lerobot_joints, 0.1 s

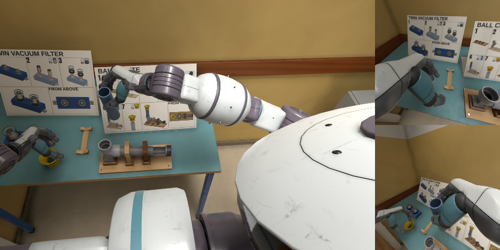R joints 62 10 -66 112 30 -66 80, 540 328 1160, -6 63 -77, 94 30 16, 32, tips 22 32 153, 30 84 154, 5 85 154. L joints 13 99 -46 110 56 -11 80, 496 551 953, 13 -46 -88, -90 -43 9, 61, tips 22 -17 153, 30 -98 154, 5 -99 155. Torso joints 570. Base. Camera -41 171 1803, 57 -11 -81, -12 -99 5
{"right_j1.pos": 61.8, "right_j2.pos": 10.2, "right_j3.pos": -65.7, "right_j4.pos": 111.7, "right_j5.pos": 29.8, "right_j6.pos": -65.9, "right_j7.pos": 79.7, "right_grip.pos": 27, "right_thumb_x.pos": 21.7, "right_thumb_y.pos": 31.8, "right_thumb_z.pos": 153.1, "right_index_x.pos": 29.6, "right_index_y.pos": 84.1, "right_index_z.pos": 154.3, "right_middle_x.pos": 5.4, "right_middle_y.pos": 84.5, "right_middle_z.pos": 154.3, "left_j1.pos": 13.4, "left_j2.pos": 98.8, "left_j3.pos": -46.0, "left_j4.pos": 110.0, "left_j5.pos": 55.7, "left_j6.pos": -11.5, "left_j7.pos": 80.4, "left_grip.pos": 51, "left_thumb_x.pos": 21.5, "left_thumb_y.pos": -17.4, "left_thumb_z.pos": 153.3, "left_index_x.pos": 30.1, "left_index_y.pos": -98.2, "left_index_z.pos": 154.4, "left_middle_x.pos": 5.3, "left_middle_y.pos": -98.8, "left_middle_z.pos": 154.6, "t1.pos": 570.2, "forward.pos": 0.0, "left.pos": 0.0, "turn_left.pos": 0.0}

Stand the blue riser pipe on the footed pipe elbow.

{"right_j1.pos": 58.4, "right_j2.pos": 8.2, "right_j3.pos": -68.4, "right_j4.pos": 111.8, "right_j5.pos": 24.4, "right_j6.pos": -65.1, "right_j7.pos": 81.5, "right_grip.pos": 14, "right_thumb_x.pos": 23.2, "right_thumb_y.pos": 46.6, "right_thumb_z.pos": 150.0, "right_index_x.pos": 30.0, "right_index_y.pos": 75.1, "right_index_z.pos": 151.9, "right_middle_x.pos": 5.7, "right_middle_y.pos": 79.7, "right_middle_z.pos": 152.7, "left_j1.pos": 13.6, "left_j2.pos": 98.9, "left_j3.pos": -46.1, "left_j4.pos": 110.1, "left_j5.pos": 55.5, "left_j6.pos": -11.5, "left_j7.pos": 80.7, "left_grip.pos": 51, "left_thumb_x.pos": 21.7, "left_thumb_y.pos": -17.4, "left_thumb_z.pos": 153.3, "left_index_x.pos": 30.1, "left_index_y.pos": -97.7, "left_index_z.pos": 154.4, "left_middle_x.pos": 5.6, "left_middle_y.pos": -99.2, "left_middle_z.pos": 154.3, "t1.pos": 569.6, "forward.pos": 0.0, "left.pos": 0.2, "turn_left.pos": 0.0}
